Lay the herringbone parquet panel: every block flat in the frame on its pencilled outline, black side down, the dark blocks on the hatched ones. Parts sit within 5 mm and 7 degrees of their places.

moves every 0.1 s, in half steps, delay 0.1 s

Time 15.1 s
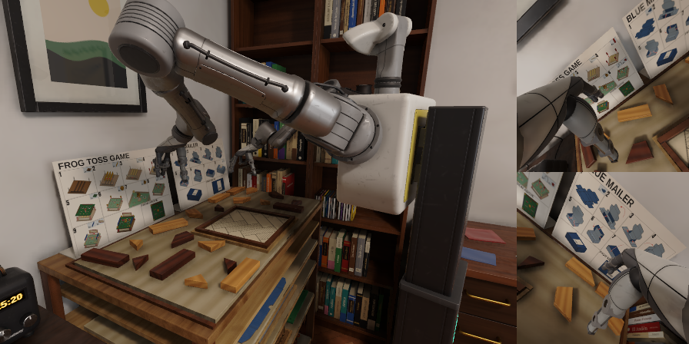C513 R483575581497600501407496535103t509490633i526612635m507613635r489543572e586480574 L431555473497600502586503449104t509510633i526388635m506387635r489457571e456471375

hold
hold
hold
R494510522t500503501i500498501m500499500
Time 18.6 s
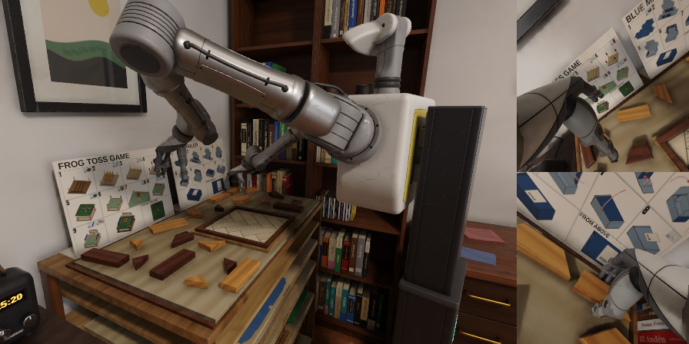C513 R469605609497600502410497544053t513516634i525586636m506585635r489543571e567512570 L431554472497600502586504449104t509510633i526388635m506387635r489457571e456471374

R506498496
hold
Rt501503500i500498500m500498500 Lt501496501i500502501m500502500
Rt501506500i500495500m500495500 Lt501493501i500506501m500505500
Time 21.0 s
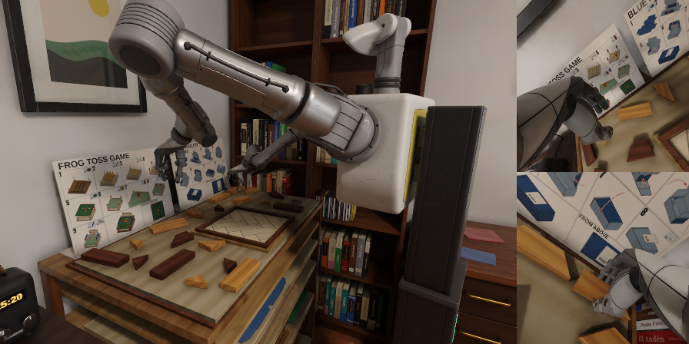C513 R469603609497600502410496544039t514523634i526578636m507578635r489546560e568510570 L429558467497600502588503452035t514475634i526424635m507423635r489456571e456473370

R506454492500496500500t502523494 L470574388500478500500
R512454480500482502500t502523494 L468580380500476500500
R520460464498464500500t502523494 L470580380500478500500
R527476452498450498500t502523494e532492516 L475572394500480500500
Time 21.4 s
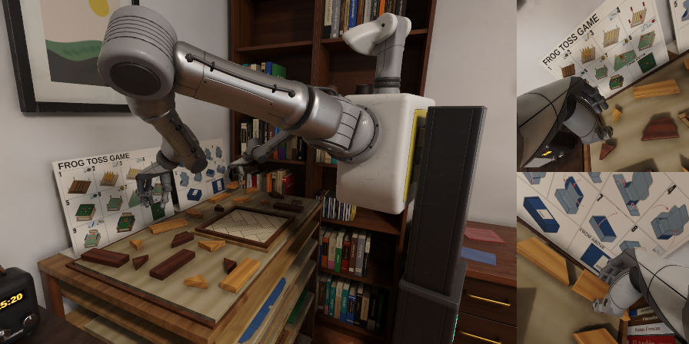C513 R471594605496600501405496531039t514523634i526578636m507578635r489546560e571502572 L422575442497600501594503467035t514475634i526424635m507423635r489456571e460483355

R531490442500440500500t502523494e552534527 L475564406500482500500
R535498438500432500500t502523494e554562527 L479558416500484502500e506512486
R539498431498422500500t502523494e542566517 L483548430500486502500e510528472
R541500421498414500500t502523494 L487536446500490500500
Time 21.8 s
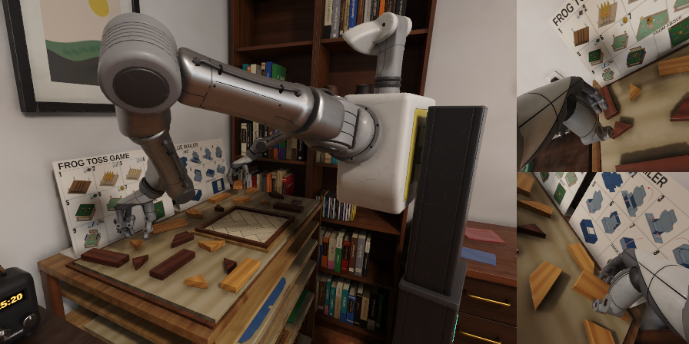C513 R477593592496600500402497482039t514523634i526578636m507578635r489546560e583510577 L417588424496600501598504479035t514475634i526424635m507423635r489456571e463488347

R539498415498412500500t502523494 L494518468
R539496417498412498500t502523494
R541500419496412498500t502523494e470532484
R539500419496410498500t502523494e458522479
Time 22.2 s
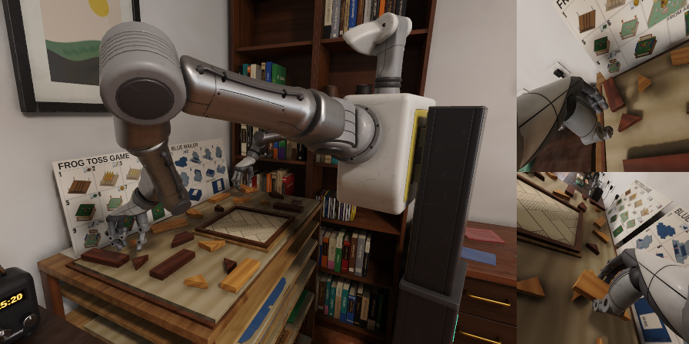C513 R484593576497600499427497432039t514523634i526578636m507578635r489546560e584518578 L416591420497600501598503481035t514475634i526424635m507423635r489456571e464490345

R539500419498412498500t502523494m499488496e454520479
R541500417498412498500t502523494e452516477
R539498417500412498500t502523494e450510475
R539498417500412498500t502523494e448508473
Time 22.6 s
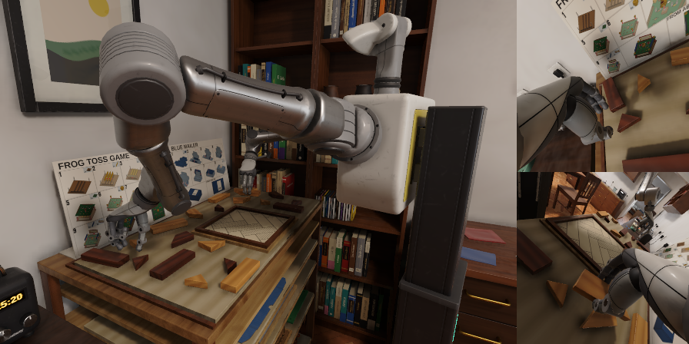C513 R492593559498600497484497401039t514523634i526578636m507578635r489546560e578521575 L415591420497600501598503481035t514475634i526424635m507423635r489456571e464490345

R541500417500412496500t502523494i499488497e448506471 L504498500
R539498419500412496500t502523494e448498469
R539498419500412498500t502523494e448492469
R539500419498412498500t502523494e448492467
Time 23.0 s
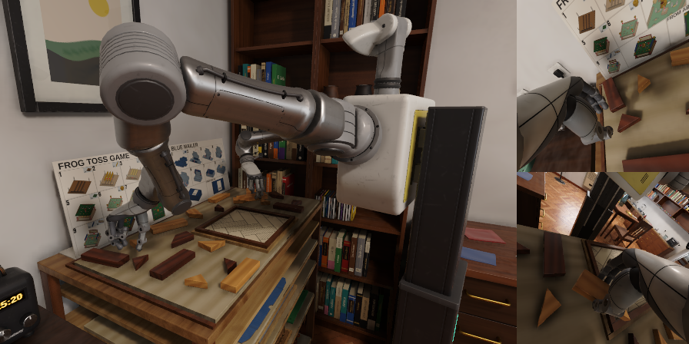C513 R500593542501600497547497412039t514523634i526578635m507578635r489546560e569521570 L416591420497600501598503481035t514475634i526424635m507423635r489456571e464490345

R541500419500412496500t502523494
R541500417500412498500t502523494
R539498417500412498500t502523494e447480461
R539498417500412498500t502523494e441464455
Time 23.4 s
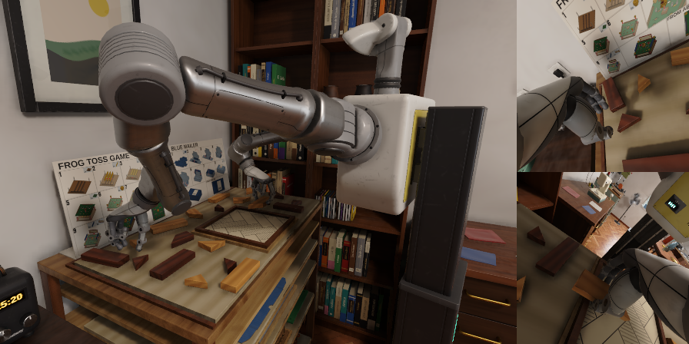C513 R508593525503600498591497459039t514523634i526578635m507578635r489546560e560519564 L416591420497600501598503481035t514475634i526424635m507423635r489456571e464490345

R539498419500414498500t502523494e439456449
R539498425500420498500t502523494e441450445
R531498442500436500500t502523494e455464457
R521498462500458500500t502523494
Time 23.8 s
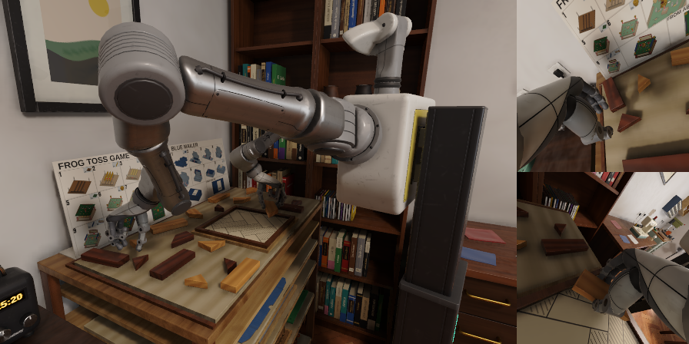C513 R516593507503600501597496524039t514523634i526578635m507578635r489546560e546508552 L416591420497600501598503481035t514475634i526424635m507423635r489456571e464490345

R512498484500482500500t502523494
Rt502523494
Rt502523494
Rt502523494
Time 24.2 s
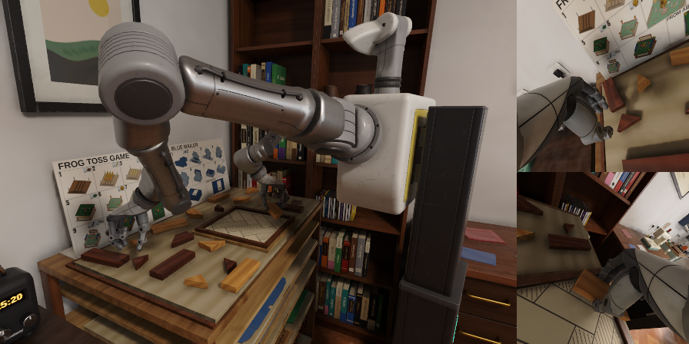C513 R517593505503600502595496532039t514523634i526578635m507578635r489546560e544508551 L416591421497600501598503481035t514475634i526424635m507423635r489456571e464490345

Rt502523494
Rt502523494
R502500502t502523494
Rt502523494 L504496502
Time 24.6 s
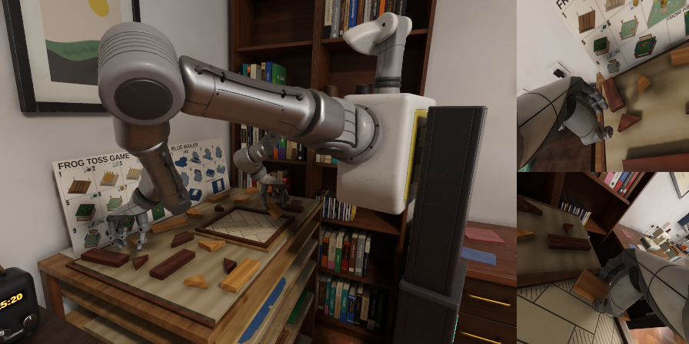C513 R517593505503600502595496532039t514523634i526578635m507578635r489546560e544508551 L416591420497600501598503481035t514475634i526424635m507423635r489456571e464490345

Rt502523494
Rt502523494
Rt502523494 L504498500
R502498500500498500500t502523494
R504510498t502523494 L506510514
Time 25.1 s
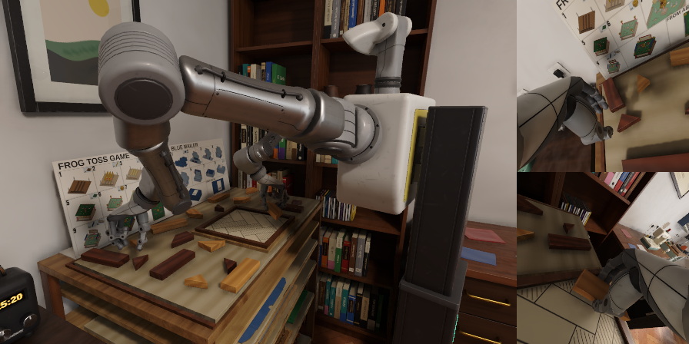C513 R517593505504600501595496532039t514523634i526578635m507578635r489546560e544508551 L416591421497600501598503481035t514475634i526424635m507423635r489456571e464490345

R506524498t502523494 L508526528498498500500
R506532500t502523494 L508536532
R504532500t502523494 L508536526
R504528498t502523494 L506534514
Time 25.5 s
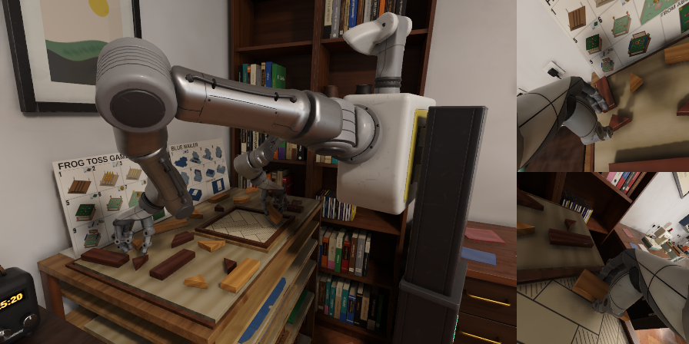C513 R517600505504600501594496532039t514523634i526578635m507578635r489546560e544513550 L417598426497600500598503482035t514475634i526424635m507423635r489456571e459494352

R506520498t502523494 L504532502
R510512498t502523494 L504526500
R512506500t502523494 L504518500
R512502500t502523494 L502508502
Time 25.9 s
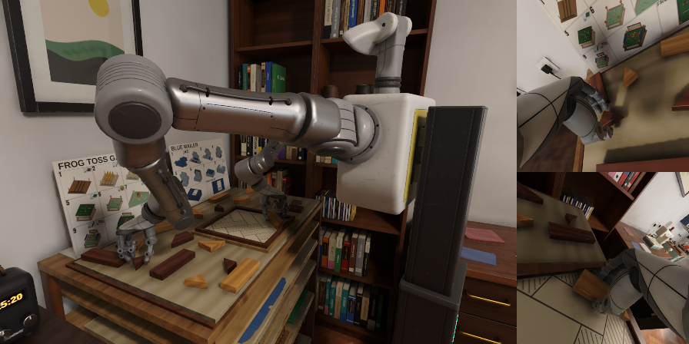C513 R519603504504600502594496533039t514523634i526578635m507578635r489546560e544515550 L417604427497600500598503482035t514475634i526424635m507423635r489456571e457498354

R510502500t502523494
Rt502523494 L504498500
Rt502523495
Rt502524495i498489498m499489497
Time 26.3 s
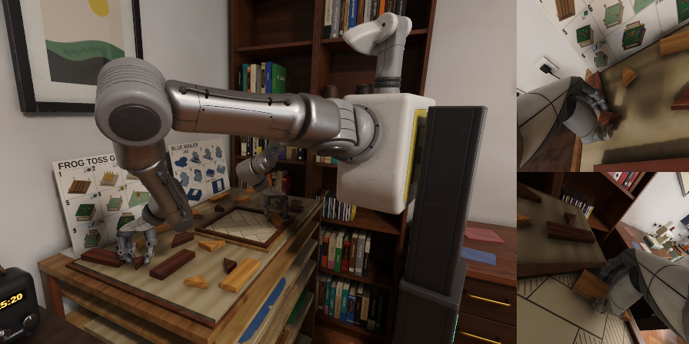C513 R519603504503600501594496533039t514523634i526578635m507578635r489546560e544516550 L417605427497600500598503482035t514475634i526424635m507423635r489456571e456498354

Rt502524495
Rt502524494
Rt502524494m500489497
Rt502523494
Rt502523494
Rt502523494
Rt502523494
Rt502523494
Rt502523494 L502498502
Rt502523494
Rt502523494
Rt501514497i499493498m500493498 Lt500498500i500502500m500502500
Rt500502500i500499500m500499500 Lt501496500i500504500m500504500
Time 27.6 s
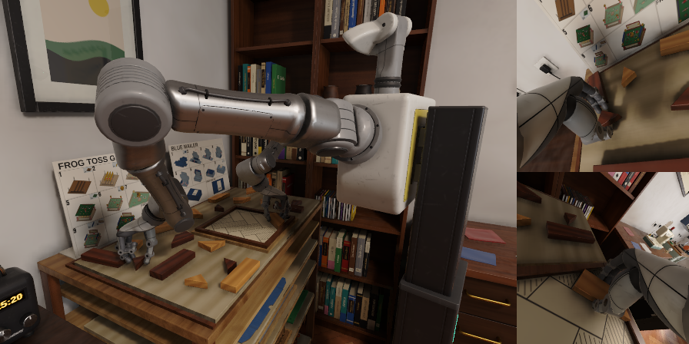C513 R519603504504600501594496533039t514523634i525578635m507578635r489546560e544516550 L417605427497600500598503482035t514475634i526424635m507423635r489456571e456498355

Rt500499500i500501500m500501500 Li500504500
Lt500497500i500504500m500504500
Ri500501500m500501500 Lt500497500i500504500m500504500
Rt500499500i500501500m500501500 Li500504500m500504500
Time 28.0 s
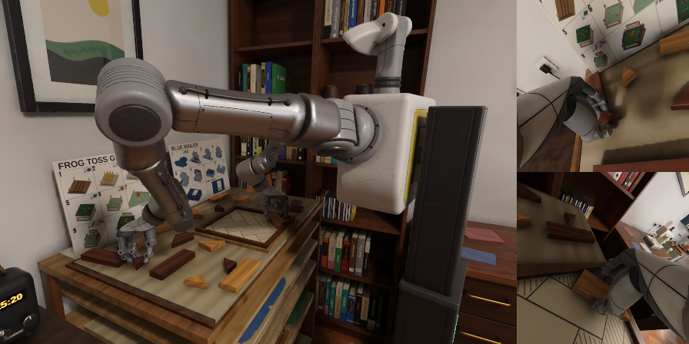C513 R520603504504600501594496533043t514521634i525580636m507580635r489546560e544516550 L417605427497600500598503482025t515470634i526429635m507429635r489456571e456498355

Rt499497500i500504500m500504500 Lt500497500i500504500m500504500
Rt499494500i500506500m500506500r500498504 Lt500502500i500505500m500504500
Rr500497507 Lt500497500i500501500m499501500
Rt500498500m500502500r500497507 Lt501492498i499502499m499502499r500500498
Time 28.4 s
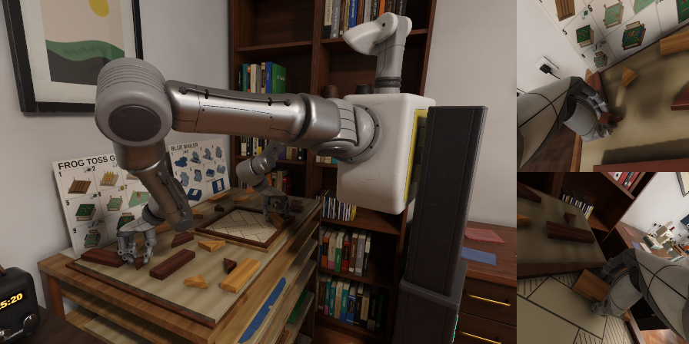C513 R520603504504600501594496533053t513516634i526585636m507585635r489544564e544516550 L417605427497600500598503482023t515471634i526433636m507432635r489456571e456498355

Rr500499506 Lt501485496i499503498m499503498r500500497
Rr500500504 Lt501488497i499505498m500504498r500500497
R504496500r500500503 L502492500t501489497i499507498m500506498r500500497
R504484500r500500502 L502480500t500490497r500500497
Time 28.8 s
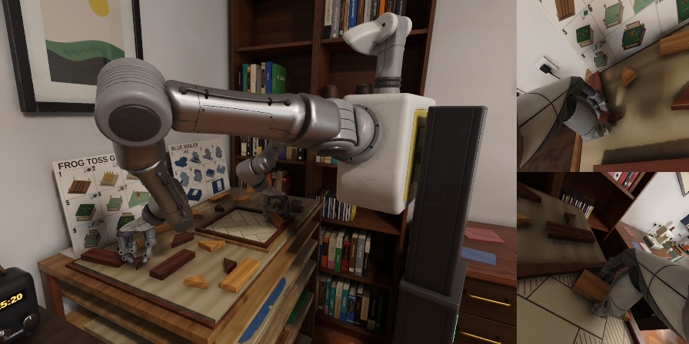C513 R520603504504600501594496533054t513516634i526586636m507586635r489543570e544516550 L417605427497600500598503482020t516467633i526431635m506432635r489456568e456498354

R502472500e498478500 L504468500t500489497r500500497
R504464500e500472502 L504460500t500489497r500500497e508480492
R502458508500506500500e506472508 L508456504502506502500t500489497r500499497e510476490
R496456528500522500500e518474524 L520454514500522502500t500489497r500499497
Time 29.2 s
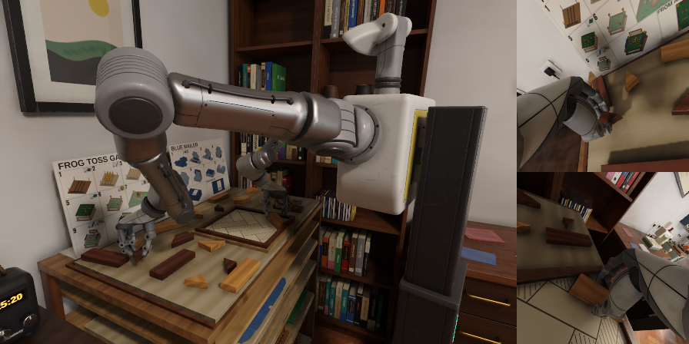C513 R519596505503600502595496531053t513516634i526586636m507586635r489543571e545510552 L417597427496600501598504480020t516468633i526432635m506432635r489456564e459494352

R491464554500542500500e532480536 L534460526500542500500t500489497r500499497
R487480580498562500500e547490547 L551478539500562498500t500489497r500499498
R483494598498576500500e555500551 L561492549500576500500t500489497
R481500604500580500500e555508547 L565498553500584500500t500489497r500498499
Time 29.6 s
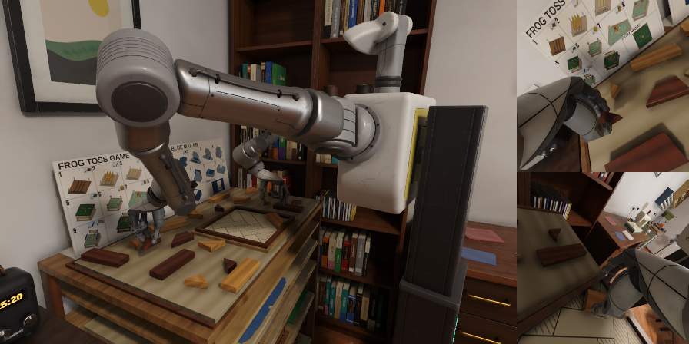C513 R517591518504600500600496496053t513516634i526586636m507586635r489543571e552507558 L425592433497600502585504448020t516468633i526432635m506432635r489455561e461491348

R481498602500580500500e553508541 L567498551500584498500t500489497e498498502
R483498600500580500500e550506535 L567500549502584498500t500489497e490500516
R483494602500580500500e546506531 L567500549502584498500t499489497e480490536
R483488602502580502500e542504527 L565496551500584498500t499489497
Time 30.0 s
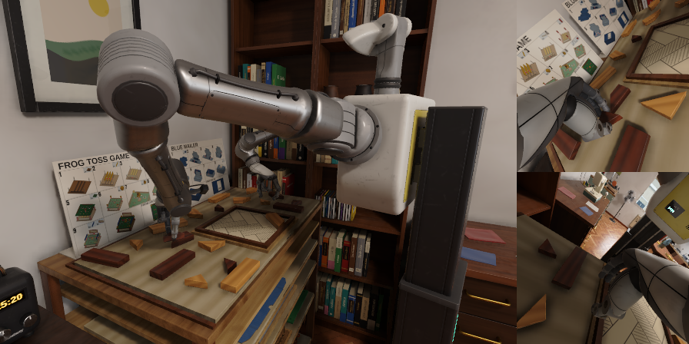C513 R512591540504600497579496439053t513516634i526586636m507586635r489543571e564508568 L439592445498600503538504408020t516468633i526432635m506432635r489453560e461491349

R483488602502580502500e540506525 L565498553500584498500t499489497
R483486604500580502500e536504522 L565498553500584500500t499489497
R485486594500574502500e530502518 L565498551500582498500t499489497
R489488572500558502500 L565496551500584498500t499489497e467500596
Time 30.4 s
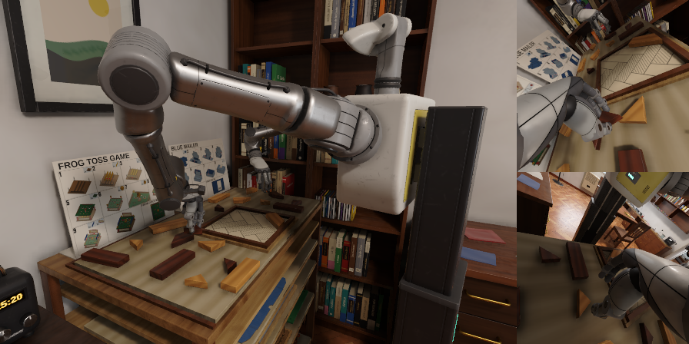C513 R508589562502600496530496405053t513516634i526586636m507586635r489543571e574508574 L453592456500600504477503403020t516468633i526432635m506432635r489453560e455485364

R495492546500538500500 L567498549500584498500t499489497e469522590
R498496520502518500500 L567502547498582498500t499489497e471536588
L565500551498582498500t499489497e473544596
R502498498 L565500551498584500500t499489497e482532614
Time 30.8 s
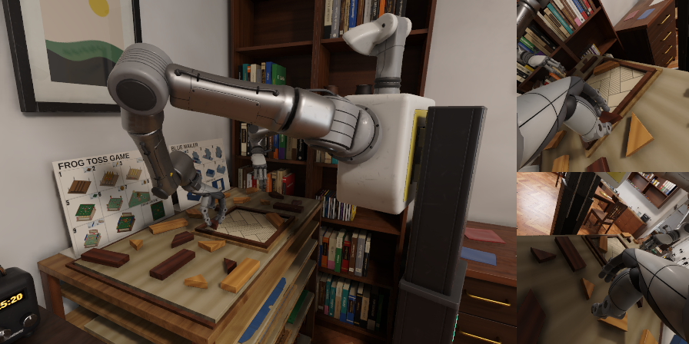C513 R506588571501600496506496400053t513516634i526586636m507586635r489543571e578508576 L468592468503600503420504440020t516468633i526432635m506432635r489453560e448489387

L567500551500584500500t499489497e490522626
L567498553500582498500t499489497e500514634
L567498553498582498500t498489497
L567500551498582500500t498489497
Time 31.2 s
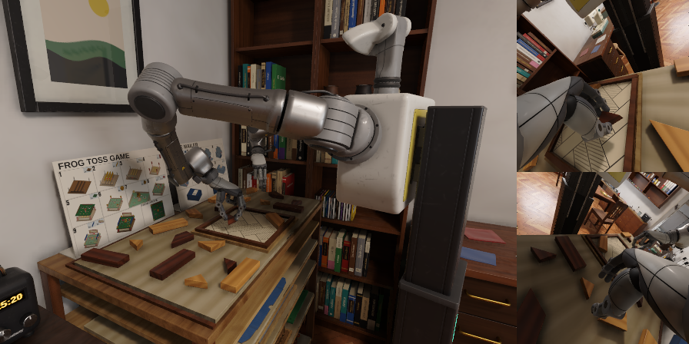C513 R506588571501600496507496400053t513516634i526586636m507586635r489543571e578508576 L482592479504600500400504499020t516468633i526432635m506432635r489453560e448492414

L567498551500582502500t498489497
L567498551500582500500t498489497
L567498551500582500500t498489497
L565498549500582502500t498489497
